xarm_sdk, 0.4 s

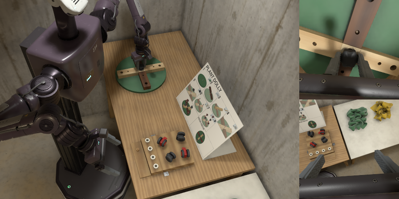R 391 -312 445, 60 24 -76, 40 -91 3, 110. L 160 469 72, 0 0 -100, -62 -78 0, 35. Base. Camera 650 -731 1393, -21 58 -79, 93 37 3
right.set_servo_cartesian([390.6, -312.2, 444.8, 177.7, -40.5, 25.4])
right.set_gripper_position(850)
left.set_servo_cartesian([160.5, 469.2, 71.7, -179.8, -0.1, -38.5])
left.set_gripper_position(274)
base.move(0.0, 0.0, 0.0)

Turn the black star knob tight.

right.set_servo_cartesian([390.4, -311.8, 445.0, 177.7, -40.6, 25.4])
left.set_servo_cartesian([160.3, 469.7, 71.1, -180.1, -0.4, -61.7])
left.set_gripper_position(398)
